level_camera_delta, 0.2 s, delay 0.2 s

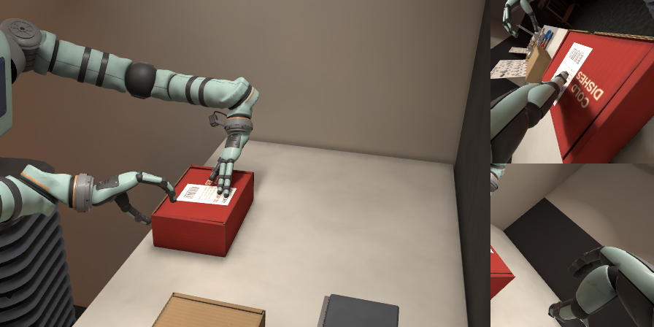R -154 504 852, 70 71 10, 70 -71 10, 52, tips 13 7 105, 17 72 105, 4 72 106. L -21 604 1131, 17 98 -7, 28 2 96, 25, tips 47 -87 62, 21 -120 82, 3 -130 84. Base. Camera 1467, 0 44 90, 100 0 0

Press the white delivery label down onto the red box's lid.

R501500500t500501500i500500500m500500500 L501499500503500499498t500500501i502501499m501503504 B500500500
